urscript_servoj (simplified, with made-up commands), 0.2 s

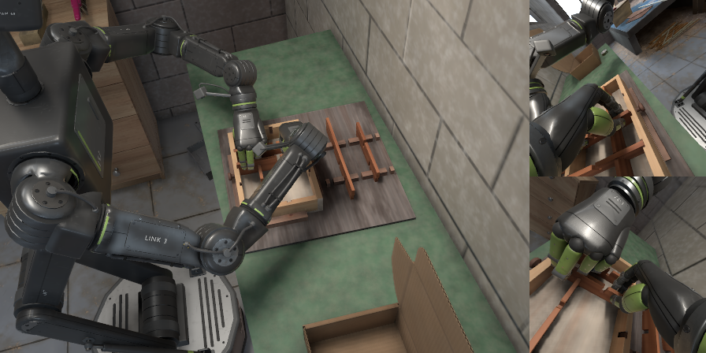R joints 52 6 -49 68 76 -74 -48, 493 74 69, -7 13 -99, 0 99 13, 2, tips 14 37 124, 22 54 125, 4 54 126, -10 43 56, -22 42 51. L joints 50 44 -64 107 93 -61 -41, 383 72 71, -7 -12 -99, 0 99 -13, 2, tips 14 -37 125, 21 -54 126, 5 -54 125, -10 -43 56, -22 -41 51. Torso joints 451. Base. Camera 389 -744 1021, 3 62 -78, 98 -17 -10
right: servoj([0.9004, 0.1126, -0.8515, 1.1939, 1.3269, -1.2929, -0.8399])
right: rq_move(251)
right: set_thumb([0.014, 0.037, 0.124])
right: set_index([0.022, 0.054, 0.125])
right: set_middle([0.004, 0.054, 0.126])
right: set_ring([-0.010, 0.043, 0.056])
right: set_little([-0.022, 0.042, 0.051])
left: servoj([0.8675, 0.7729, -1.1156, 1.8608, 1.6259, -1.0604, -0.7241])
left: rq_move(251)
left: set_thumb([0.014, -0.037, 0.125])
left: set_index([0.021, -0.054, 0.126])
left: set_middle([0.005, -0.054, 0.125])
left: set_ring([-0.010, -0.043, 0.056])
left: set_little([-0.022, -0.041, 0.051])
set_torso([0.451])
set_base([0.000, 0.000, 0.0000])

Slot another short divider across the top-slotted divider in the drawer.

right: servoj([0.8891, 0.1113, -0.8537, 1.1856, 1.3236, -1.2816, -0.8532])
right: rq_move(255)
right: set_thumb([0.018, 0.065, 0.112])
right: set_index([0.020, 0.039, 0.118])
right: set_middle([0.005, 0.041, 0.119])
right: set_ring([-0.011, 0.043, 0.056])
right: set_little([-0.021, 0.041, 0.052])
left: servoj([0.8530, 0.7705, -1.1217, 1.8518, 1.6163, -1.0488, -0.7372])
left: rq_move(255)
left: set_thumb([0.019, -0.066, 0.112])
left: set_index([0.020, -0.037, 0.118])
left: set_middle([0.005, -0.042, 0.119])
set_base([0.000, 0.000, -0.0001])
